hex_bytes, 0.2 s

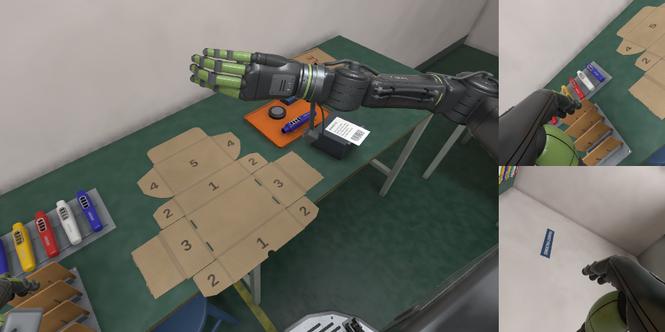R -59 282 460, -78 -1 63, -60 -29 -75, 96, tips 15 -12 123, 21 106 124, 4 106 125, -13 107 122, -28 104 102. L -323 444 85, 0 100 0, 50 0 -87, 96, tips 15 12 123, 21 -106 124, 4 -106 125, -13 -107 122, -28 -104 102. Base. Camera 1445, -2 77 64, 100 3 0

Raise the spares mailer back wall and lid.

A0C59A7E5AF3B89AE7000800800800800800800800800800800800800800800800800800800800800800000800800800800800800800800800800800800800800800800800800
